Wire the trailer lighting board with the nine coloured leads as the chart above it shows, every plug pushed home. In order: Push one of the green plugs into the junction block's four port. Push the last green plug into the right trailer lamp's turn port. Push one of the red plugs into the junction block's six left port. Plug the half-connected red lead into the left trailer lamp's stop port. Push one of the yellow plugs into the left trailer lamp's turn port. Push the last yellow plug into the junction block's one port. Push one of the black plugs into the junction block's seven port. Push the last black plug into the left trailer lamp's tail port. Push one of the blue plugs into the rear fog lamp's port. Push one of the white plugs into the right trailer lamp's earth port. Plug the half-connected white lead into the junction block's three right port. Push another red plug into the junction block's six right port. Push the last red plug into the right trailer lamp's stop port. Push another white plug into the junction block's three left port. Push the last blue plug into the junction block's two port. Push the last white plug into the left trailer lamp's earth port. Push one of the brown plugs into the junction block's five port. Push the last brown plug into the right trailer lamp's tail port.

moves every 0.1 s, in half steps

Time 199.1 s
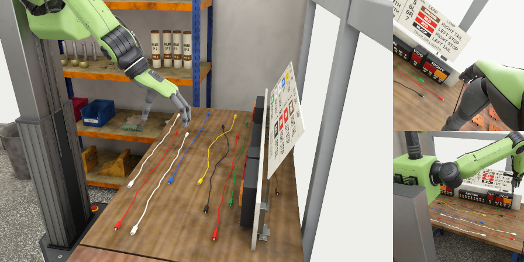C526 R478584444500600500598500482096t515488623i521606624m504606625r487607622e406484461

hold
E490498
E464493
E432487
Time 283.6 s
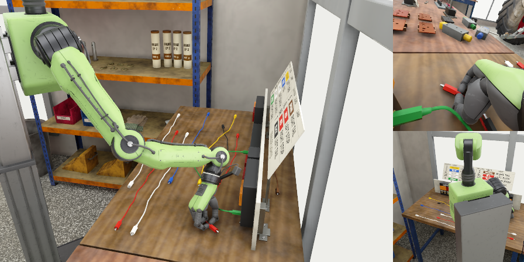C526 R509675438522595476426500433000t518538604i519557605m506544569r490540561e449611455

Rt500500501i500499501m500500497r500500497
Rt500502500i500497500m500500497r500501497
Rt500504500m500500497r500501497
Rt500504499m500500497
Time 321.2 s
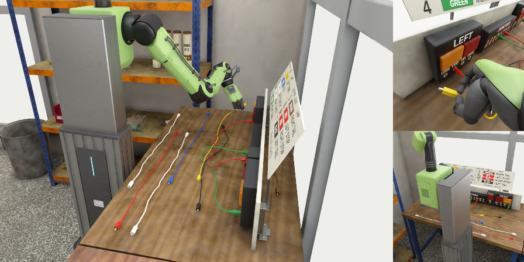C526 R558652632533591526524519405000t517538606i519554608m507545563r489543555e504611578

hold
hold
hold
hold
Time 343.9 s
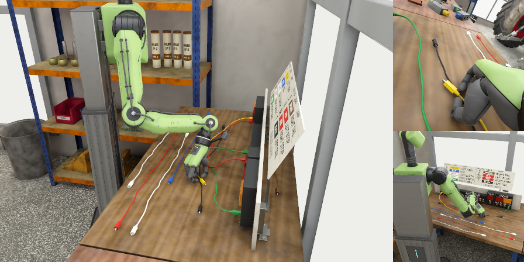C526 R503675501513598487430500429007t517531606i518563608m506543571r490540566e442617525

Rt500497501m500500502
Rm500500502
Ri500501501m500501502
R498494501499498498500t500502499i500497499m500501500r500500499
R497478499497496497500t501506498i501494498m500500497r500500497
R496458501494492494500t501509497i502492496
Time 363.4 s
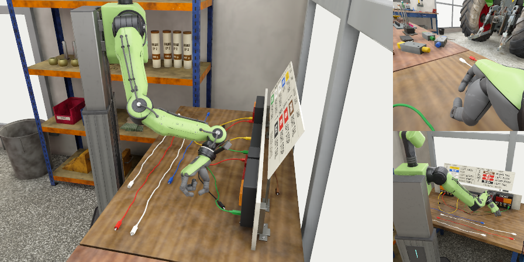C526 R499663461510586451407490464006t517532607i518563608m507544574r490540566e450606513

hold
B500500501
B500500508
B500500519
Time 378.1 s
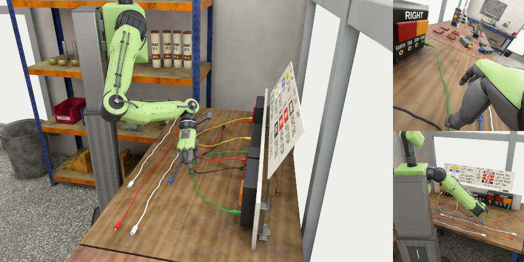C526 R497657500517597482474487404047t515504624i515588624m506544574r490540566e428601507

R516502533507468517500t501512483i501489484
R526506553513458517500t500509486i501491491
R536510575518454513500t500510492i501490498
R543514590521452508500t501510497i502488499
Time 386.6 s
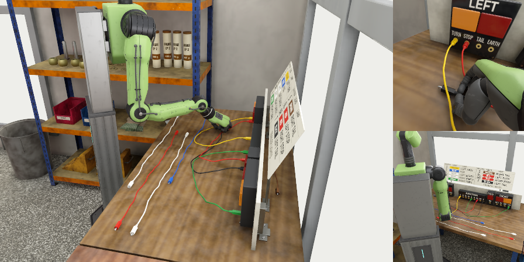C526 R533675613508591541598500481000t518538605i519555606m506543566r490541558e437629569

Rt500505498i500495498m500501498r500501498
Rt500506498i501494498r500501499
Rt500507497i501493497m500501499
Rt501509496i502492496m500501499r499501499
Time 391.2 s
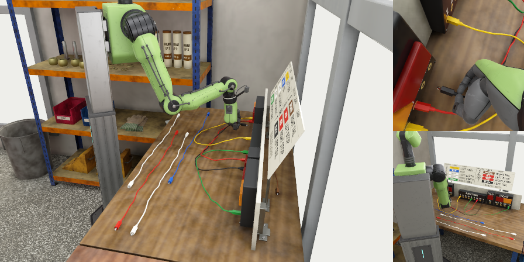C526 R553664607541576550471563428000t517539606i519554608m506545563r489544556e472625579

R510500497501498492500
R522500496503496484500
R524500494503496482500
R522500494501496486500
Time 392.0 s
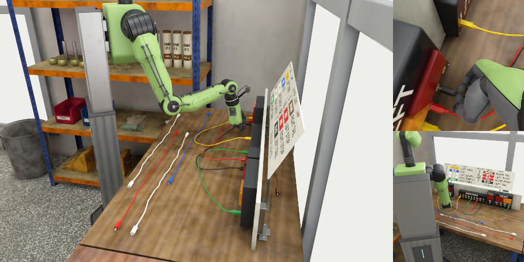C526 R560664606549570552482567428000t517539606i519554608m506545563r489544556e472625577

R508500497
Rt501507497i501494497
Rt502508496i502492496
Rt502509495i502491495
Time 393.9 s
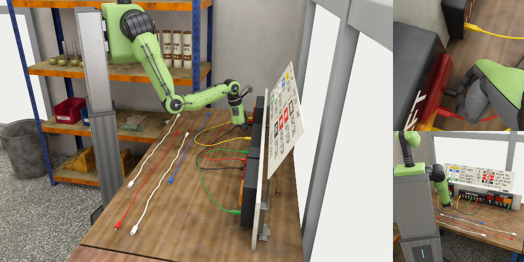C526 R563664605549571551481566427000t513540605i519555608m506545563r489544556e475624576

R504502502500498500500
R500502504500498502500t505508496i501492494m500499503r501499502
R500502504t505500499i500499497m500499506r500499505
R500500502t504495501i500505500m500499510r500497508
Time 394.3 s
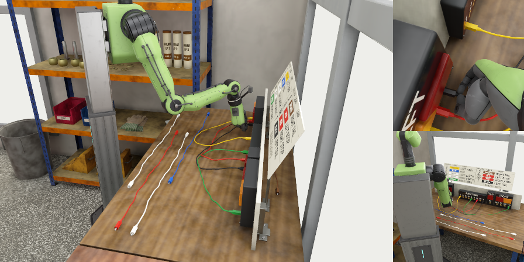C526 R562664605549571551481566427000t514539605i519555607m506544565r490543558e474624577

Rt503494501i499506500r500499506
Rt502494502i499505501r500499505
R498500504t500497500i499502500m500500502r500499503
R498500504m500500502
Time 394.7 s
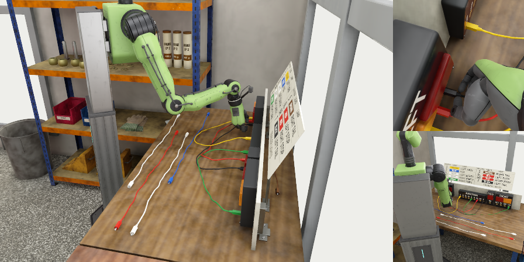C526 R563664605548571552481566427004t518533607i518561608m506544573r490541565e474624577

Rt500501500i500499500m500500501
R498494500502502500500t500498500i500502500
R492482505502506500500
R485468515506510500500
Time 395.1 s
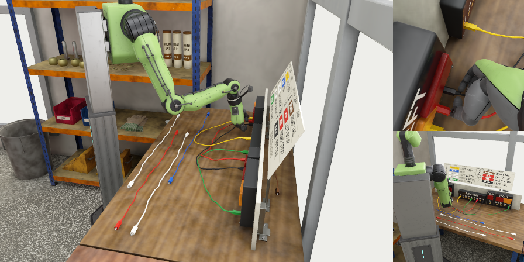C526 R562662606549570551480567428006t518532606i518562608m506543574r490540566e474624577

R480454528512516501500
R479454540516522503500
R486462549518524505500
R491476547516524505500
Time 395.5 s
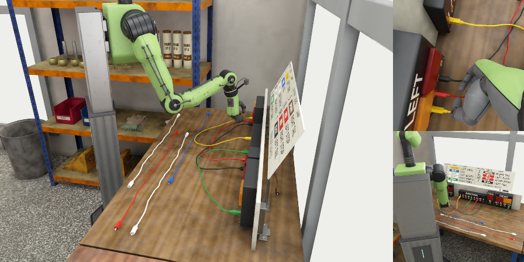C526 R558653613556566551469573439007t518531606i518563608m506543574r490540566e473624582

R496488530512520505500
R499496514506514504500
hold
hold
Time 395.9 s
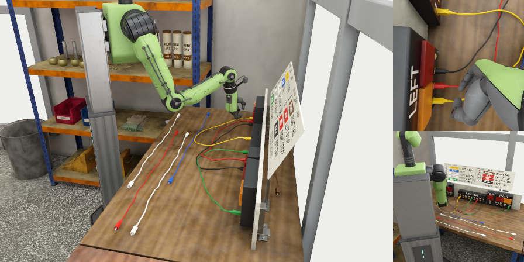C526 R558652617559564549461576447007t518531606i518563608m506543574r490540566e473624586

hold
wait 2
B493500497
B481500490
B467501483
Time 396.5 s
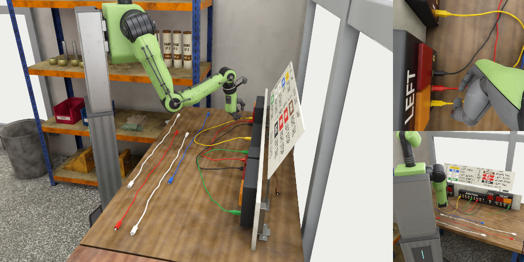C526 R556652615559564548461575448007t518531606i518563608m506543574r490540566e470624584

B455501476
B445501473
B439502470
B436502467
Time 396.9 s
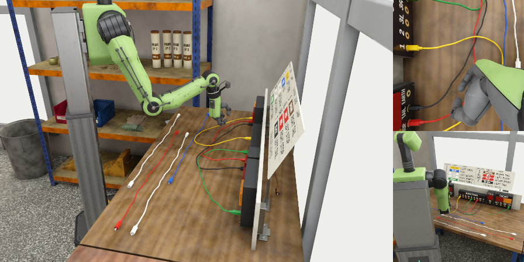C526 R534652596563564543457576451007t518531606i518563608m506543574r490540566e447624572

B437502468
B440502471
B446501473
B456501479
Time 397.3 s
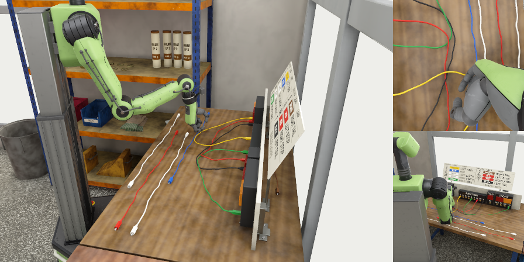C526 R508652577567564537453576455007t518531606i518563608m506543574r490540566e419624562

B468501484
B481500490
hold
hold
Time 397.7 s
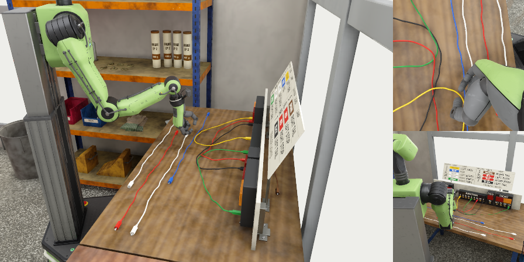C526 R498651571568564535452576457007t518531606i518563608m506543574r490540566e409624558

hold
hold
hold
R498498501
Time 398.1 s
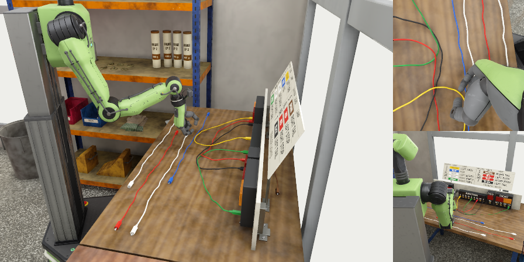C526 R499652571568564535451576456007t518531606i518563608m506543574r490540566e409624558

hold
hold
hold
hold
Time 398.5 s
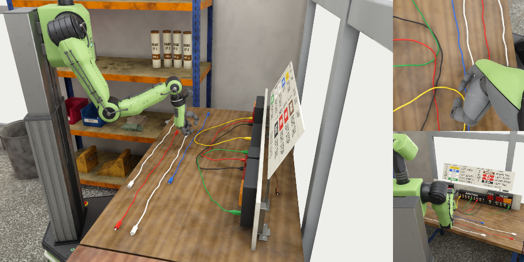C526 R499652571568564535451576457007t518531606i518563608m506543574r490540566e409624558

R499502496498506509500
R500506487497512520500
R513512465492518529500
R525514443488524537500
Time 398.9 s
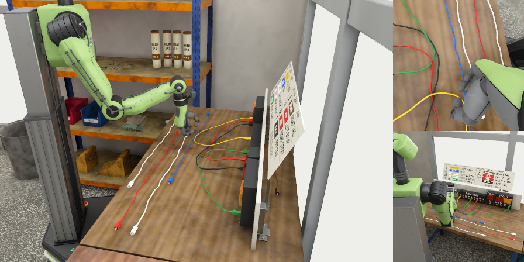C526 R499653568562573529439568459007t518531606i518563608m506543574r490540566e416621557

R529512421483528536500
R526510405483528534500
R518510397484526530500
R507510396485526527500
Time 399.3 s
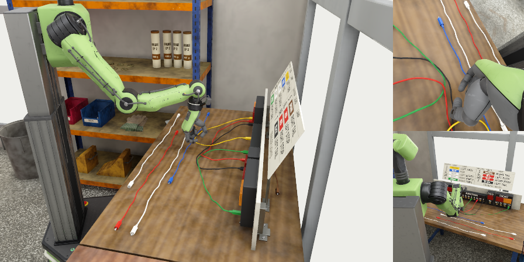C526 R504657548545589508417545467007t518531606i518563608m506543574r490540566e432611550

R495510395486526529500
R484510396488524529500
R471512402489524528500
R456516407492524529500
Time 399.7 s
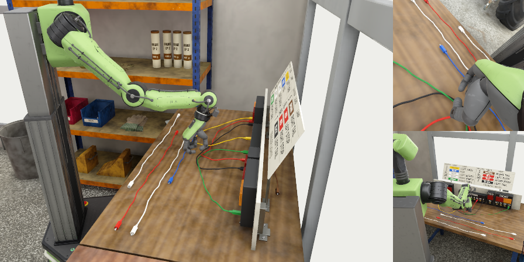C526 R501659526526596493405524480007t518531606i518563608m506543574r490540566e441601542

R444518414492522531500
R434520423494522531500
R428520438496520530500
R424520453498518530500
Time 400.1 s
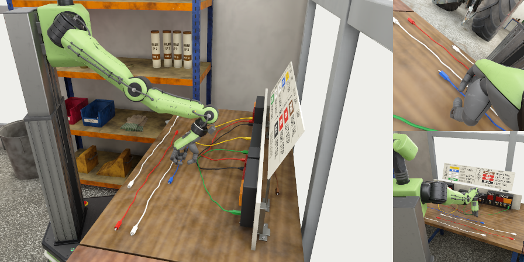C526 R487664510502599487400501495007t518531606i518563608m506543574r490540566e445593535

R436516473498512523500
R453512489499508517500
R474506497
hold
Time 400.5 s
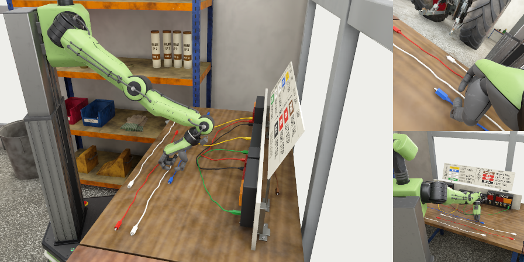C526 R476666506488598487401488502007t518531606i518563608m506543574r490540566e445592532

R498500501500500500500
hold
hold
R509494495501498498500
R516488489502498493500
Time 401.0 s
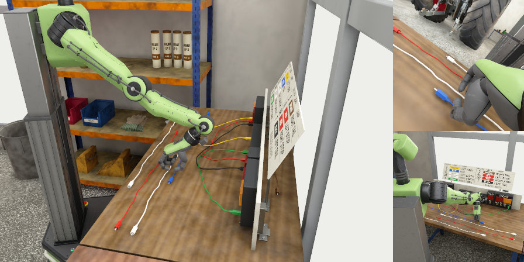C526 R476666505489598487401489502007t518531606i518563608m506543574r490540566e445592532

R505496496499500498500
R488508508497502505500
R484510511
hold
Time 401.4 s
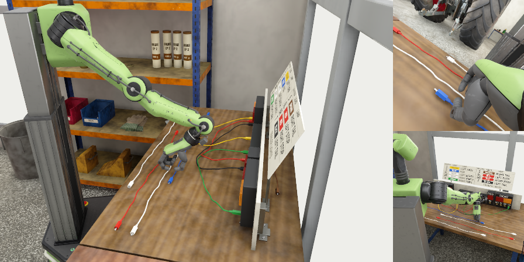C526 R476666506488598486401488502007t518531606i518563608m506543574r490540566e445593532

hold
hold
R510492493503498497500
R518488489505496494500
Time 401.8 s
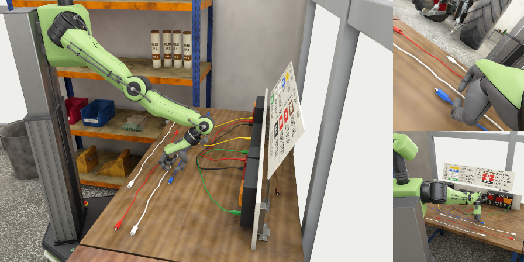C526 R477665505489599488401489501007t518531606i518563608m506543574r490540566e445592532

R505496496501500498500
R488510510497504503500
R486510510
R493504504499502502500
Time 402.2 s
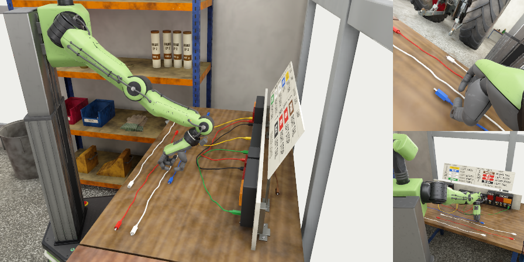C526 R476667506488598486401488503007t518531606i518563608m506543574r490540566e445592532

hold
R500498500500500500500
hold
hold
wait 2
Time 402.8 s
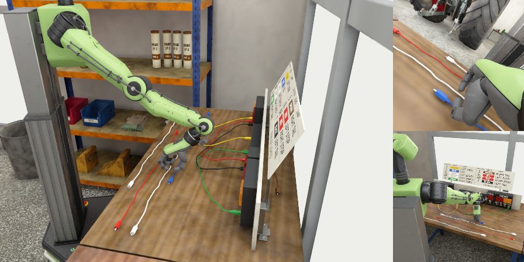C526 R475666506487598487401488503007t518531606i518563608m506543574r490540566e445592532

R501512496496496495500
R503524489495490489500
R500530485494488485500
R500528487494488485500
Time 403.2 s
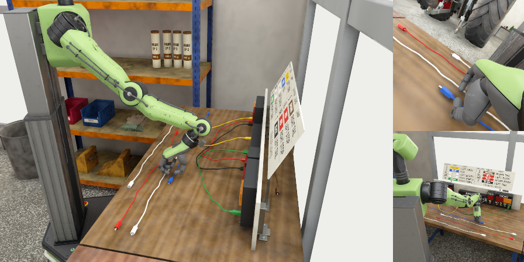C526 R476670504495598483400494498007t518531606i518563608m506543574r490540566e440598532

R498526492495492489500
R499522498498496492500
hold
R501504502
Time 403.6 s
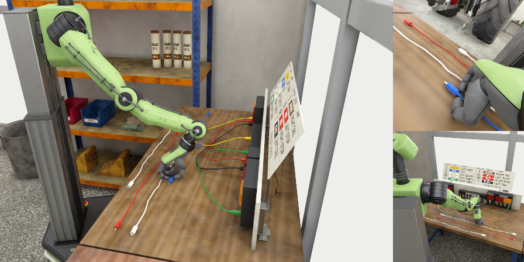C526 R476675502501598480400500494007t518531606i518563608m506543574r490540566e436602531

hold
Rt500504500i500495500
R500504500
Rt500502500i499500500
Rt500504499i500497499m500500499r500500499
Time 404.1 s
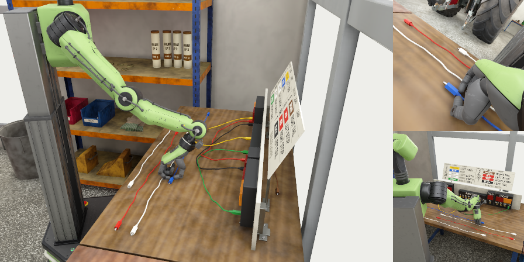C526 R476675502501598481400500494002t518534606i518559607m506543574r490540566e436602531

Rt501508496i502493496m500500497r500500497
Rt501511495i502490495
Ri502491496m500500497r500500497
Rt500504499i500496499m500500497r500500497
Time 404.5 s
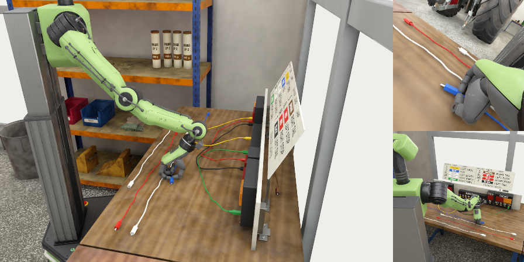C526 R476675502501598481400500494000t518539604i519556605m506543571r490540563e436602531

Rt500501500i500498500m500500497
Rt500503499i500497499m500500497r500501497
Rt500505498i500495498m500500497r500501497
Rt501507498i501494498m500500497
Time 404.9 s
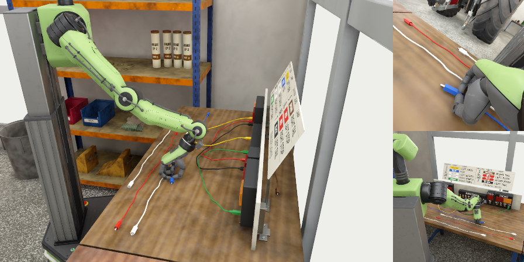C526 R476675502501598481400500494000t518539604i519556606m506544567r490541559e436602531

Rt501508497i501493497m500500497r500501497
Rt501509496i502492496
Rt501510495i502490495m500501498r500501498
Rr500501499
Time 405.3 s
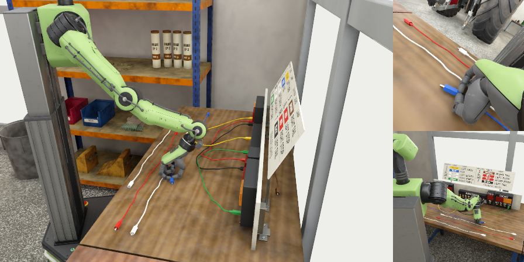C526 R476675503501598481400500494000t518540605i520555606m506544564r490542556e436602531

Rt501510495
R504492499503498503500m500501499r500501500
R510476497509498508500
R523454502515496510500t501509496i501491496
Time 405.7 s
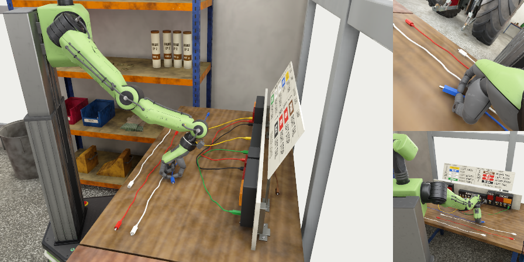C526 R477673502499599484400498493000t518540605i520555607m506545563r490543556e439600531

R537436512526490509500t501505498i500494498
R550432529531480506500t500504498i499495498
R558438543533470499500
R564452556533464492500t501505497
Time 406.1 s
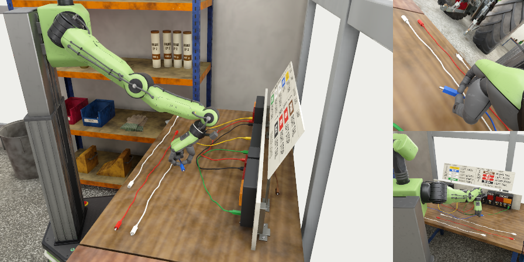C526 R487660508496600504402497479000t517539606i519555608m506545562r490543556e448588533

R566462562532458489500
R561474566527454486500
R556482569524452483500
R547486568520452482500
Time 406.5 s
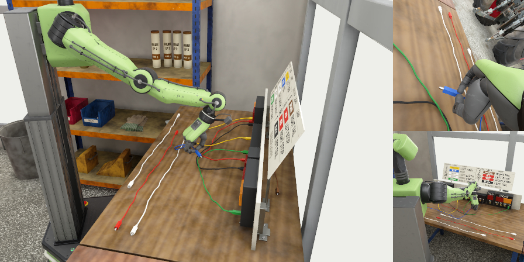C526 R500653523501597524415514449000t517539606i519555608m506545562r490543556e450587538

R540488565520452482500
R533492563517452480500
R527494557515452479500
R520496546510454476500
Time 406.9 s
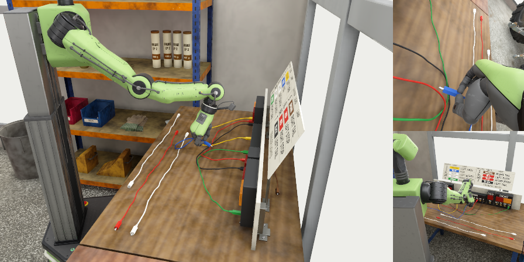C526 R507651537503593537441532426000t517539606i519555608m506545562r490543556e446595543

R514496533507456475500
R507496523504462478500
R504496513501474483500
R502498506501484489500
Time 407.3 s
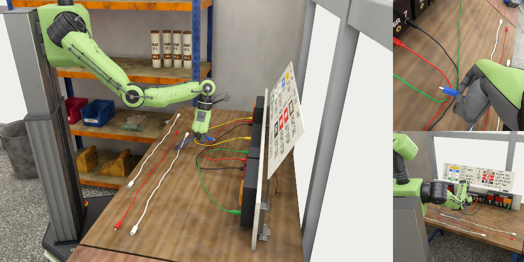C526 R509650542507591541469542415000t517539606i519555608m506545562r490543556e439603544

hold
hold
B501500499
B507500491
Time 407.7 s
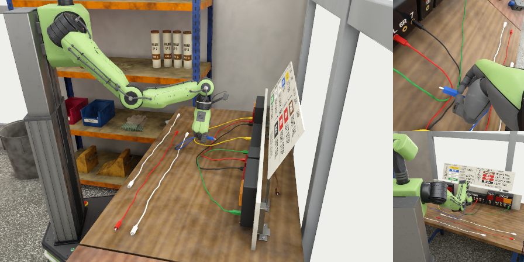C526 R509650542508591542472542414000t517539606i519555608m506545562r490543556e438604544

B519500476
B532499459
R506506498 B542498447
R506504498 B549498439
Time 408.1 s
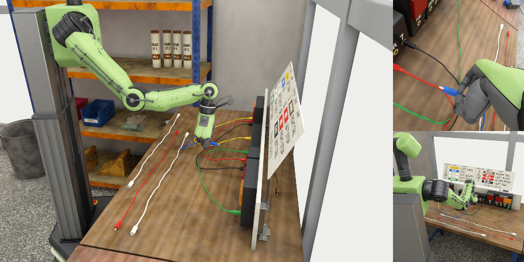C526 R513650526512591540463542417000t517539606i519555608m506545562r490543556e443604536

R501500497500500500500 B553497435
B552497435
B547498440
B538498452
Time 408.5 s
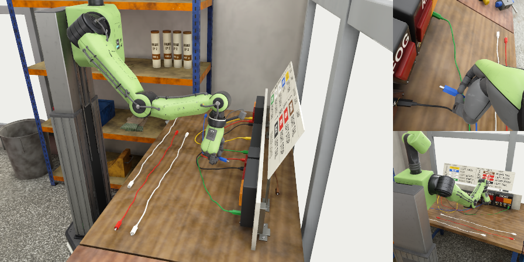C526 R520650498520591537448542426000t517539606i519555608m506545562r490543556e453604521

B527499465
B513500483
R496496505
R496496505
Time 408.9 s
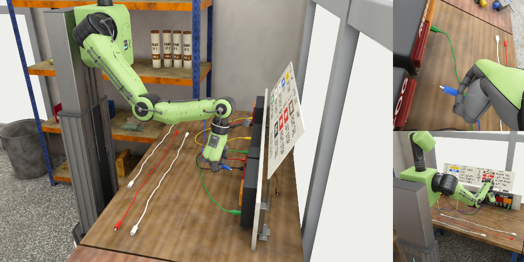C526 R521650489522591536443542429000t517539606i519555608m506545562r490543556e455604516

hold
hold
hold
hold
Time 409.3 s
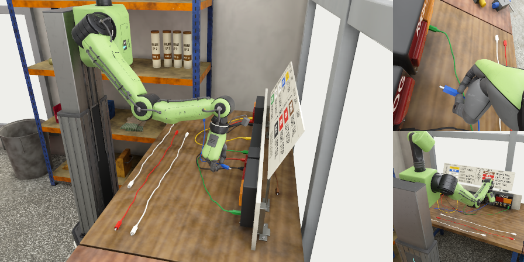C526 R521650489522591536443542429000t517539606i519555608m506545562r490543556e455604516

hold
hold
hold
hold
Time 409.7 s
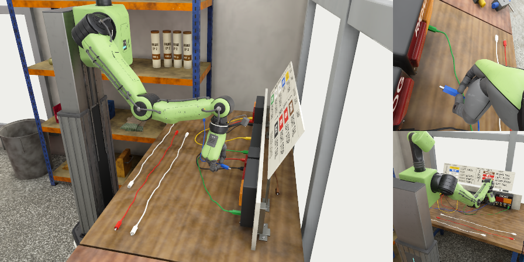C526 R520650489522591536443542429000t517539606i519555608m506545562r490543556e455604516

R504512502498492494500
R506526505496482488500
R513548508493476480500
R522562506491474474500
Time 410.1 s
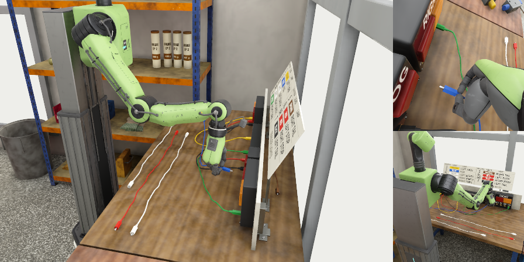C526 R522656490526590536455544423000t517539606i519555608m506545562r490543556e451608517

R522558503491480474500t501506497i501494497
R518540501493486480500t501508496i501493496
R510520500t502509496i502492496
R503506500499498496500t501507496i501493496
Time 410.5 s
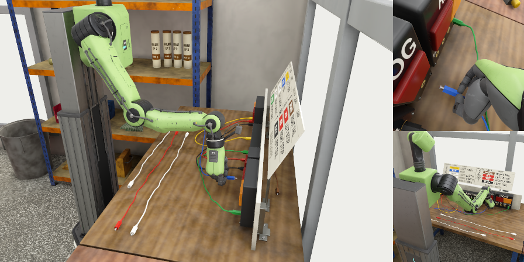C526 R526665490533588535470545416000t517539606i519555608m506545562r490543556e447612519

Rt501505498i501495497
hold
R500500500500500500500
hold
